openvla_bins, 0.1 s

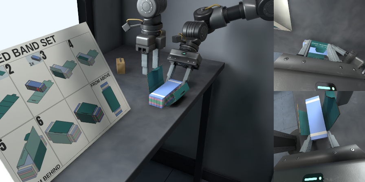R 139 -28 1021, -36 92 -15, -83 -25 50, 49. L 47 -78 961, 0 89 46, 55 -39 74, 54. Base. Camera 467, 0 -89 -45

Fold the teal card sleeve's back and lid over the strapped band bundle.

128 128 128 128 128 128 83 136 133 125 128 128 128 124 128 128 128
